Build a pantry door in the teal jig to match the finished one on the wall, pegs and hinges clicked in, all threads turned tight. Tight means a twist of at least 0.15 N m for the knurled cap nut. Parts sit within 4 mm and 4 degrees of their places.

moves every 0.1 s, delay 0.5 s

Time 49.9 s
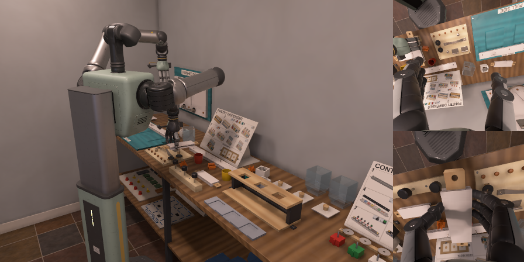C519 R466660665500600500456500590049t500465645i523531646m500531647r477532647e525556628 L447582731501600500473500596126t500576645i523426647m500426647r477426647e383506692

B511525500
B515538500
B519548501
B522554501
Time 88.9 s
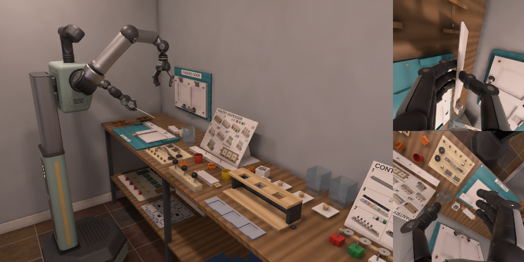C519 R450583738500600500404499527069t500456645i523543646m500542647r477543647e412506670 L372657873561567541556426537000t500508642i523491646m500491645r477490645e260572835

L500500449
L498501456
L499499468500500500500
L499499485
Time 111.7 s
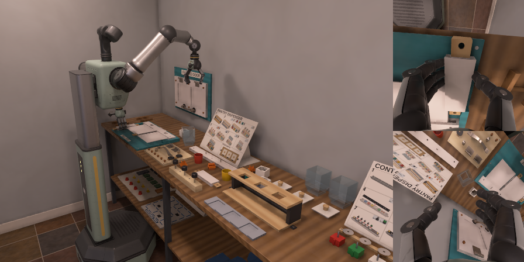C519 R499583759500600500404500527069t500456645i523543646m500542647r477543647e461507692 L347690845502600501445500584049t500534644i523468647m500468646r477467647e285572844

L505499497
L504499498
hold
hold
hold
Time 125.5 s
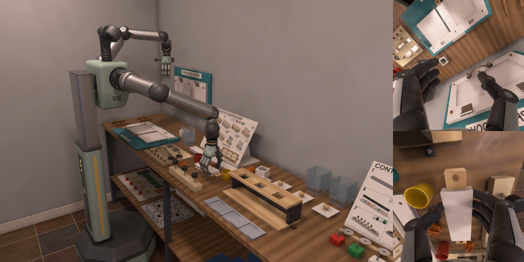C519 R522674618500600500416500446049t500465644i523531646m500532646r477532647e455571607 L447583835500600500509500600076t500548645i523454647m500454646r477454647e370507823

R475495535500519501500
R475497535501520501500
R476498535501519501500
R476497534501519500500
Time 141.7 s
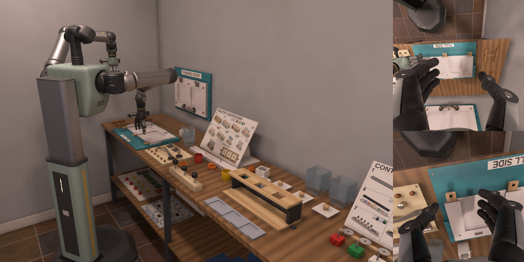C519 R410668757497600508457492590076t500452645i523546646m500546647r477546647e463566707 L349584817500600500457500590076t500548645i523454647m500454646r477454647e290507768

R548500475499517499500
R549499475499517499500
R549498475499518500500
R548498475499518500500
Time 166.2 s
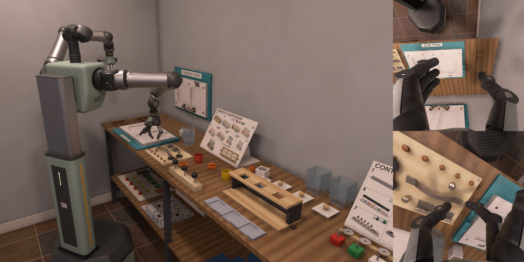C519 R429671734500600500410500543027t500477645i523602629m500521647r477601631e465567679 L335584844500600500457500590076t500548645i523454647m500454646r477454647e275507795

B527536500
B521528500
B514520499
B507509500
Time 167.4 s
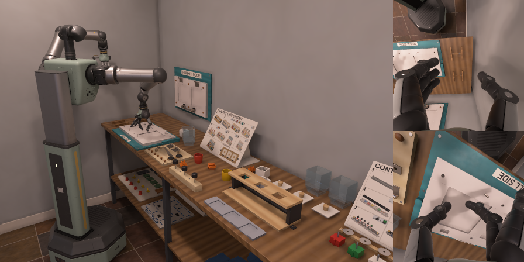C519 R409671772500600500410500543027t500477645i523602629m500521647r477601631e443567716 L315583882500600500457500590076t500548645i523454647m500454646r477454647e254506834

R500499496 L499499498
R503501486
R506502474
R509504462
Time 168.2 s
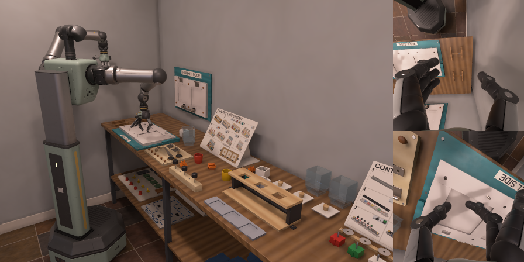C519 R410672769500600500410500543027t500477645i523602629m500521647r477601631e443568714 L315584883500600500457500590076t500548645i523454647m500454646r477454647e254507834

R511505455
R509507462
R507508469
R504510481
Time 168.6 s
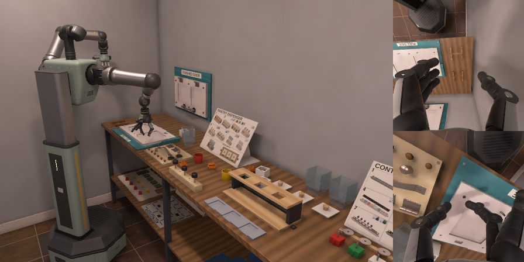C519 R415674749500600500410500543027t500477645i523602629m500521647r477601631e437571689 L315584882500600500457500590076t500548645i523454647m500454646r477454647e254507834

R502511491
R500507497
hold
hold
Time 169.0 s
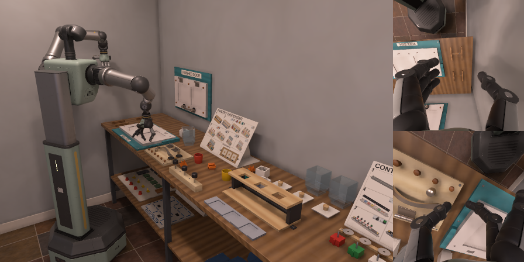C519 R420678730500600500410500543027t500477645i523602629m500521647r477601631e421572664 L315584882500600500457500590076t500548645i523454647m500454646r477454647e255507834

hold
hold
hold
R498500501
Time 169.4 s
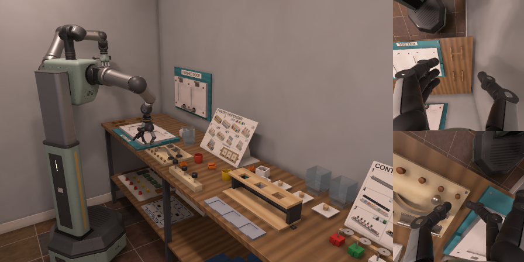C519 R421681727500600500410500543027t500477645i523602629m500521647r477601631e420572663 L315584883500600500457500590076t500548645i523454647m500454646r477454647e255507834

R497500501
hold
hold
hold
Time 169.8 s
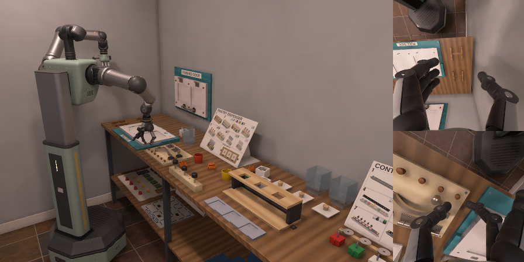C519 R420681727500600500410500543027t500477645i523602629m500521647r477601631e420572663 L315584882500600500457500590076t500548645i523454647m500454646r477454647e255507834

R500507500
R501515500e511496511
R501516500e512495514
R500515500e511496514
R499513500e512494514
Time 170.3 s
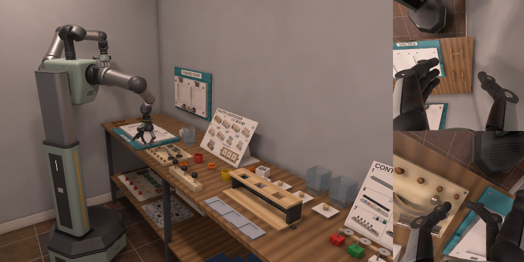C519 R420681728500600500410500543027t500477645i523602629m500521647r477601631e421572664 L315584883500600500457500590076t500548645i523454647m500454646r477454647e255507834

R499511500
R498507500
hold
hold
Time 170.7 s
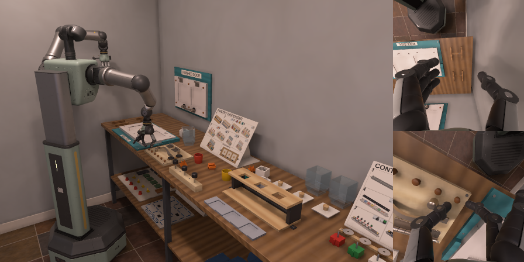C519 R421687728500600500410500543027t500477645i523602629m500521647r477601631e424571667 L315584883500600500457500590076t500548645i523454647m500454646r477454647e255507834

hold
R499500499t500501500m500499500r500502498
R499499498t500504500m500495500
hold
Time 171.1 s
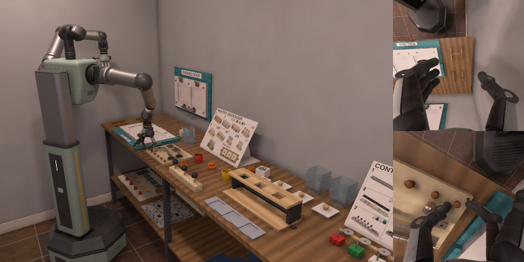C519 R421691728501600500410501543027t500477645i523602629m500521646r477601631e428570672 L315584883500600500457500590076t500548645i523454647m500454646r477454647e255506835

Rt500504500m500495500
Rt500504500m500495500
Rt500504500m500495500
Rt500504500m500495500
Rt500504500m500495500
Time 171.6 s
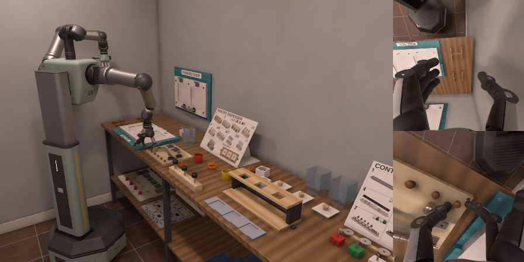C519 R421691728500600500410500543021t500479645i523602629m500518646r477600631e427570671 L315584883500600500457500590076t500548645i523454647m500454646r477454647e255507835

Rt500504500m500498500
Rt500502499i500499501m500495498r500502498
Rt500506497i500495504m500490495r500499500
Rt500508496i500494505m500485493r500496503
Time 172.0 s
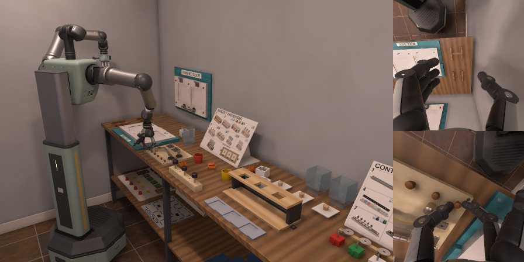C519 R421691727500600500410500543013t500482645i523602629m500513647r477600631e427570671 L315584883500600500457500590076t500548645i523454647m500454646r477454647e255507835

Ri500494505r500494505
Rt500509497i500494505r500495504
Ri500494505r500497502
Ri500493505r500497502
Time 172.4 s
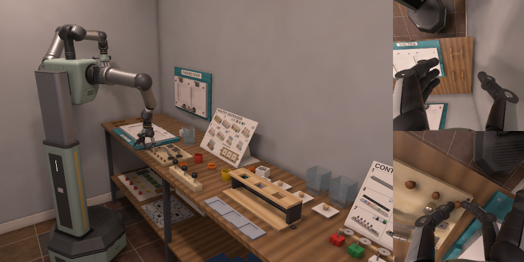C519 R421691728500600500410500543011t500484645i523602630m500512647r477600632e427570671 L315584883500600500457500590076t500548645i523454647m500454646r477454647e255507835

Ri500493504
R499498500i500496503r500497502e503497504
R499491500i500495503e500495501
R498482500i500495503e496494494
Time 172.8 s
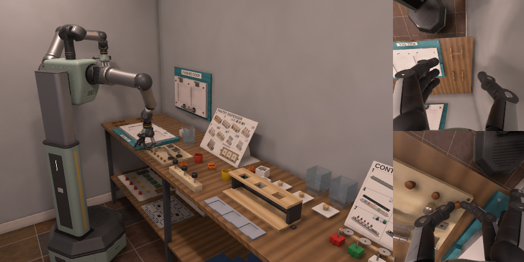C519 R421691728500600500410500543009t500484644i523595635m500511646r477592638e427570671 L315584883500600500457500590076t500548645i523454647m500454646r477454647e255507835

R498474501i500498501e492495489
R496471503500501500500i500498501
R491477514500503500500
R485487524500505500500
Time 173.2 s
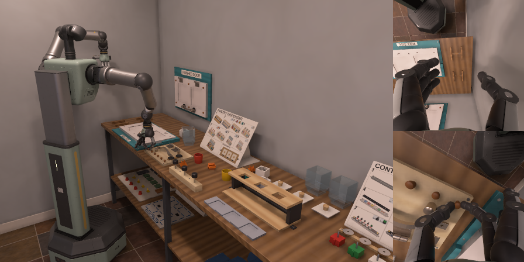C519 R421691728500600500410500543009t500484644i523589640m500511646r477589640e427569672 L315584883500600500457500590076t500548645i523454647m500454646r477454647e255506835

R480494536500507500500i500498501
R477498543499509500500
R475499546499509501500
R474498546500509501500i500498501
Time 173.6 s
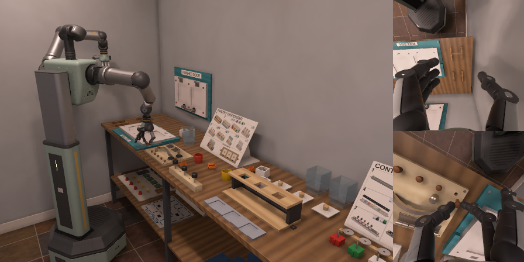C519 R419679730500600500411500545008t500485644i523585642m500511646r477588641e425567668 L314583882500600500457500590076t500548645i523454647m500454646r477454647e255507834

R474497544501510500500
R473497544501510500500e513507568
R474498544500510500500e509502572
R476498545500509500500
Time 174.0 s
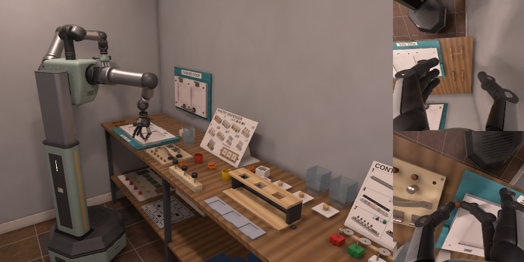C519 R411678746500600500416500554008t500485644i523583643m500511646r477587641e434570682 L315584883500600500457500590076t500548645i523454647m500454646r477454647e255507834

R474498545500509500500
R474498545500510500500
R475499545500510500500
R475499544500509501500
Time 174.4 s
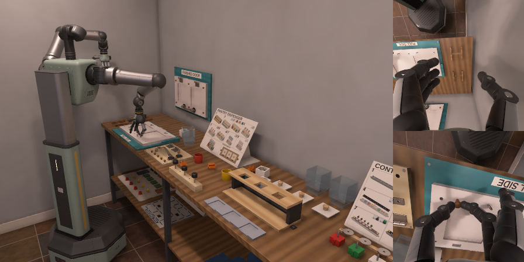C519 R399677768500600501425499566008t500485644i523582644m500511646r477587641e443574718 L315584882500600500457500590076t500548645i523454647m500454646r477454647e254506834

R478501537501507501500
R482504529501506500500e486503534
R490509516500504500500
R496511507
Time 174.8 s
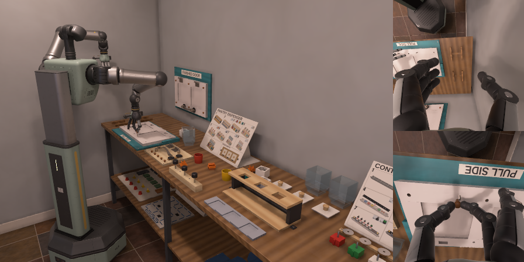C519 R390677786500600500434500575008t500485644i523582644m500511646r477587641e442576739 L315584883500600500457500590076t500548645i523454647m500454646r477454647e255506834

R499508501
R499502500501500500500
R499499499
hold
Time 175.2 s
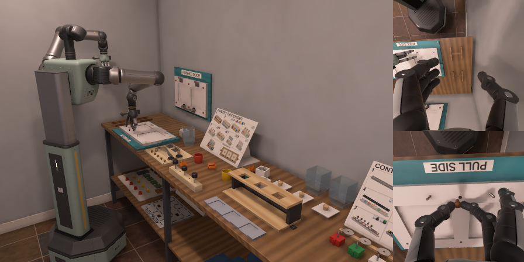C519 R381679802499600501443499582008t500485644i523582644m500511646r477587641e434578760 L314584883500600500457500590076t500548645i523454647m500454646r477454647e254506834

hold
hold
R502502499502501500500
R504505499504503501500
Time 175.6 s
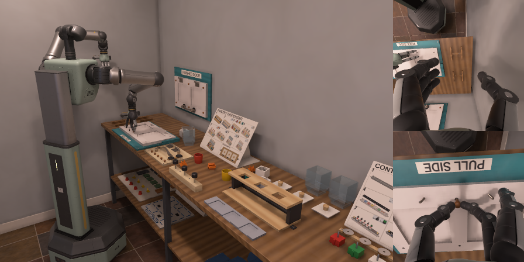C519 R381681802499600501443499582008t500485644i523582644m500511646r477587641e434580760 L315584883500600500457500590076t500548645i523454647m500454646r477454647e254506834

R503505498
hold
R500501500
R499502500
R499503500
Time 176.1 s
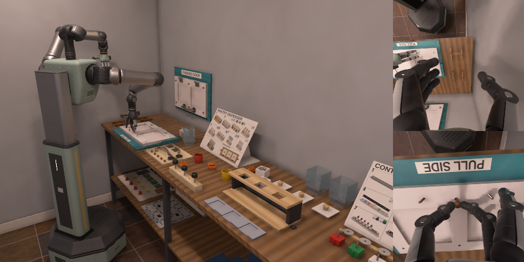C519 R381682802499600502443498582008t500485644i523582644m500511646r477587641e434580760 L314584883500600500457500590076t500548645i523454647m500454646r477454647e254506834

R499503499
hold
R499500499
hold
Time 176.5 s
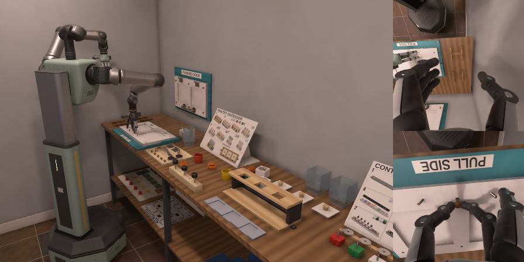C519 R382684802498600504445495584008t500485644i523582644m500511646r477587641e435581757 L315584883500600500457500590076t500548645i523454647m500454646r477454647e254506834

hold
R499501500
hold
R499502499
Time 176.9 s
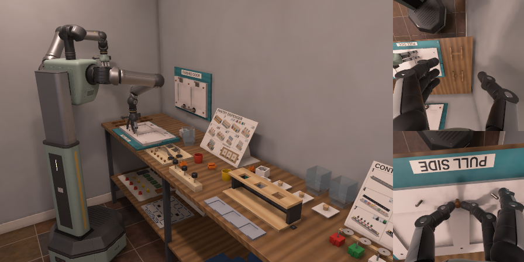C519 R382685802498600504445495583008t500485644i523582644m500511646r477587641e435582757 L315584883500600500457500590076t500548645i523454647m500454646r477454647e254507834

hold
hold
hold
R499502499t500513494i500499500m500481491
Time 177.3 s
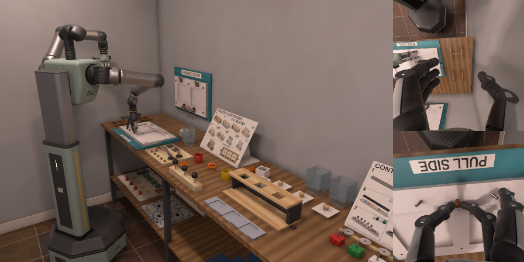C519 R382685802498600504445495583008t500485644i523582644m500511646r477587641e435582757 L314584883500600500457500590076t500548645i523454647m500454646r477454647e254507834

R500503499t500515494m500479490
R500504499i500499500
R499503499t500514494i500497501m500478490
R499502499
hold
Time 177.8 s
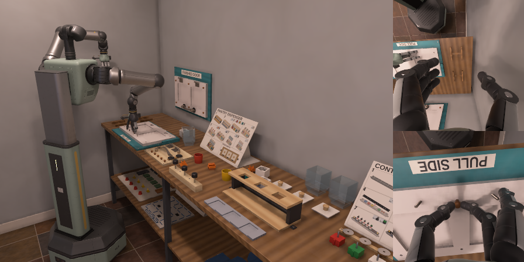C519 R382686802498600504445495583008t500485644i523582644m500511646r477587641e435582757 L314584883500600500457500590076t500548645i523454647m500454646r477454647e254507834

hold
Rt500507497m500488495
R500500500t500501500i500501500m500499500
Rt500499500m500501500
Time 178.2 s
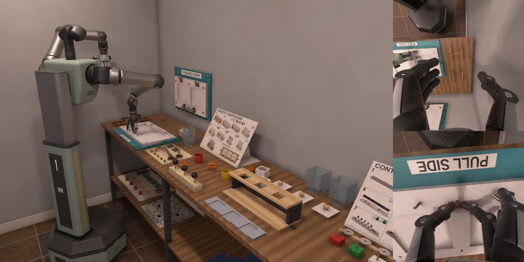C519 R382687802498600504445495584008t500485644i523580644m500511646r477587641e435583757 L314584883500600500457500590076t500548645i523454647m500454646r477454647e254507834

R500498499
R499491499498500499500t500499500m500501500
R499484499495500498500
R499488499t500496500i500502498m500504500r500502499
Ri500512493m500505500r500508494
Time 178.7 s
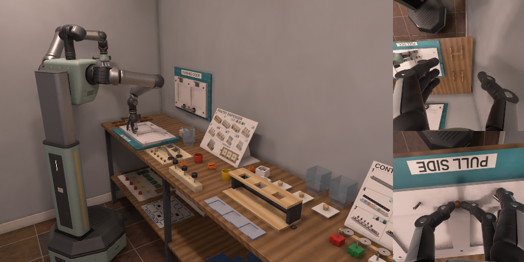C519 R382687802498600504445495584009t500485644i523578645m500511646r477587641e435583757 L314584883500600500457500590076t500548645i523454647m500454646r477454647e254507834

R500499499t500497500i500516490m500505500
R500499499r500507495
Ri500511492r500509493
Ri500508494r500507494
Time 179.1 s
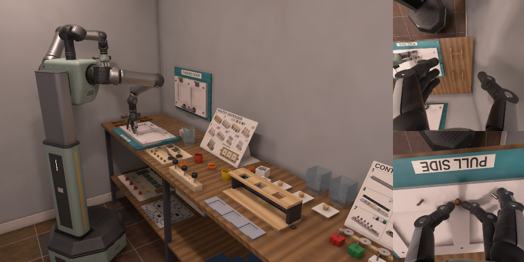C519 R382683802499600501445499584012t500484644i523579645m500513647r477587641e434581760 L315584883500600500457500590076t500548645i523454647m500454646r477454647e254507834

Rt500502501i500508494m500496500r500506495
Rt500504501m500495500r500503497
Rm500495500
Rt500505500m500495500
